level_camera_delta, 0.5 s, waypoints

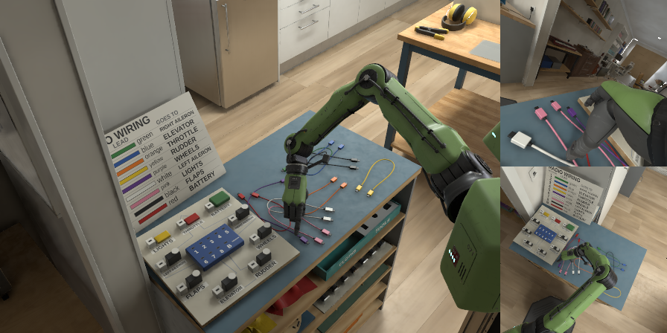R 100 1024 922, 3 97 -26, -26 -24 -94, 60, tips 15 -5 124, 15 96 126, 6 44 74, -10 40 66. Base. Camera 1941, -3 66 75, 100 4 0

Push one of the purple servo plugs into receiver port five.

R501505480504525476470t501523482i501483483m500500500r500500500 B500500500
